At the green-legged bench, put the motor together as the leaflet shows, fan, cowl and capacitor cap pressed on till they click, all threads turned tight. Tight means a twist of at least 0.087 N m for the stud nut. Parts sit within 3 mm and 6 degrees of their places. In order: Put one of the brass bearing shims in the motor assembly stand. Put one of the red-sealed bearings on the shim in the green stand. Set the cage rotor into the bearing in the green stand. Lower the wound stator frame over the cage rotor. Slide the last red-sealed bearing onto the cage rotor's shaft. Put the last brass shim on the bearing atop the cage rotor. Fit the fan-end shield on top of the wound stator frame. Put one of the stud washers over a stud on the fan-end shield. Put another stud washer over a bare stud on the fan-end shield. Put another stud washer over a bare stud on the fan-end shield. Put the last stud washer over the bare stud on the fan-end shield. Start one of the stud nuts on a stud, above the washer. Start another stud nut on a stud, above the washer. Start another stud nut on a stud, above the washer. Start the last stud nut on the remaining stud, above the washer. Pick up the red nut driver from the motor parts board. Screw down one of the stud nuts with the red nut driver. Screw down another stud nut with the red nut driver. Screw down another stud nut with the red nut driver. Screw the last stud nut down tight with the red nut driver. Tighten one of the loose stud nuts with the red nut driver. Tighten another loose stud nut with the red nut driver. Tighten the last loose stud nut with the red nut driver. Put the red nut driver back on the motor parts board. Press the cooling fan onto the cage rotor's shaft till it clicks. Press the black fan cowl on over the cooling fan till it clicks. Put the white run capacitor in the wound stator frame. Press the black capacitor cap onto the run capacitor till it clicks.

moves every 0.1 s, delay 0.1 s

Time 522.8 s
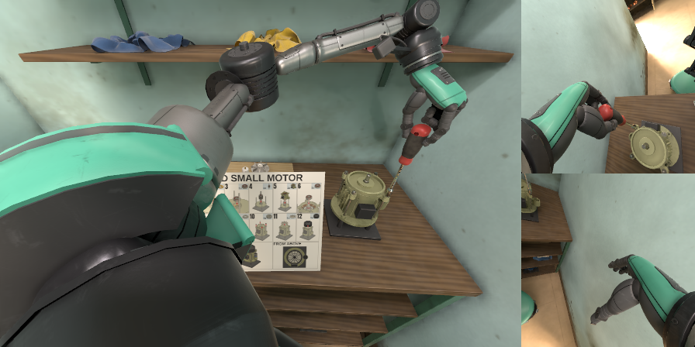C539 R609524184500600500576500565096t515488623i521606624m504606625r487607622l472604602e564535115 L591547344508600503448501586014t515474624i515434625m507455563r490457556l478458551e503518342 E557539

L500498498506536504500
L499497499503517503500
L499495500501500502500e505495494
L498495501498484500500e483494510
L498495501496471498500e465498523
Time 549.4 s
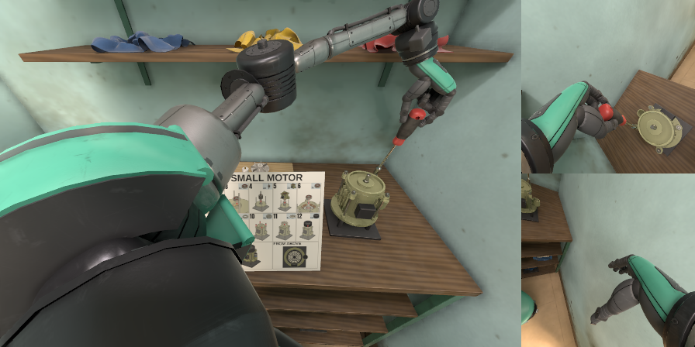C539 R609524184500600500576500565096t515488623i521606624m504606625r487607622l472604602e564535115 L601546363498600509412494547014t516473624i515433625m507455563r490457556l478458551e508517340 E557539

L498497501499485498500
L498495501500472495500
L497496501500461493500
L498499499500454492500
L498499498500450491500e470488505
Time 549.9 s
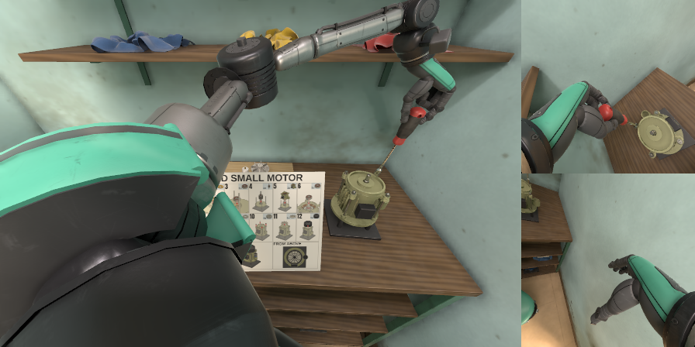C539 R609524184500600500576500565096t515488623i521606624m504606625r487607622l472604602e564535115 L600545363500600508400500507014t516473624i515433625m507455563r490457556l478458551e500516343 E557539

L499499498500449490500
L500499499500448490500
L500500499500446490500e511484492
L500500499500443490500
L500499500500440490500e537484481
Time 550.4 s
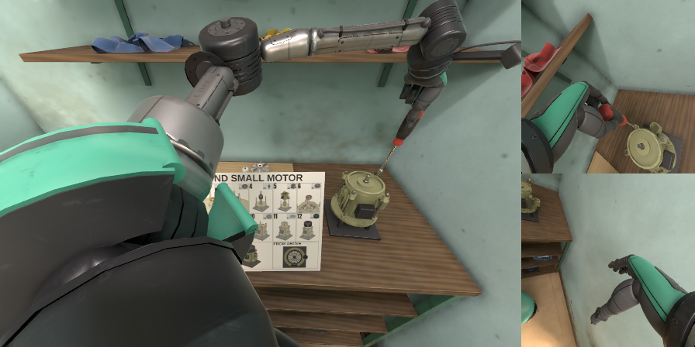C539 R609524184500600500576500565096t515488623i521606624m504606625r487607622l472604602e564535115 L600545363509599511434514426014t516473624i515433625m507455563r490457556l478458551e493510343 E557539

L500499500500438490500t504463484i507538482
L501499499501438490500e555491468
L501499498501440491500
L501498498501450492500
L500500497500462494500
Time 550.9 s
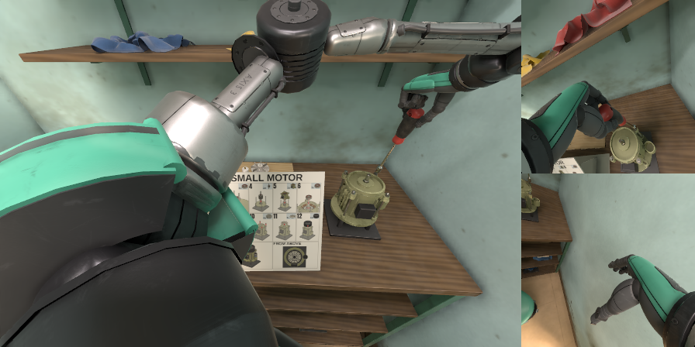C539 R609524184500600500576500565096t515488623i521606624m504606625r487607622l472604602e564535115 L600544364511597521524518405014t515473624i515433625m507455563r490457556l478458551e515505331 E557539

L499500498500479497500
hold
hold
hold
L499503500500513503500e485494510
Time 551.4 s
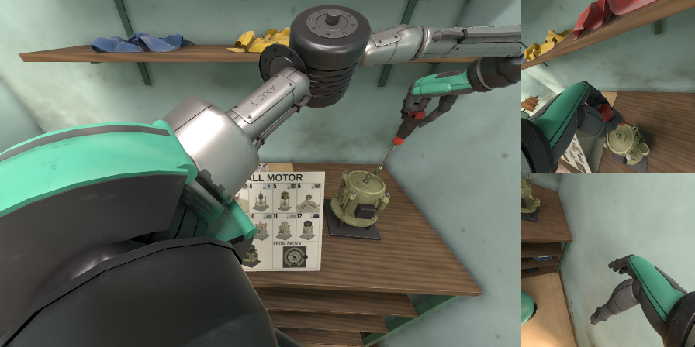C539 R609524184500600500576500565096t515488623i521606624m504606625r487607622l472604602e564535115 L600544363509597524556515419014t515473624i515433625m507455563r490457556l478458551e525508324 E557539

L499506500500528505500
L498505501500544508500e455489530
L498504501499555510500e447493532
L498504501499561511500e444500531
L499504501499562511500e447508527
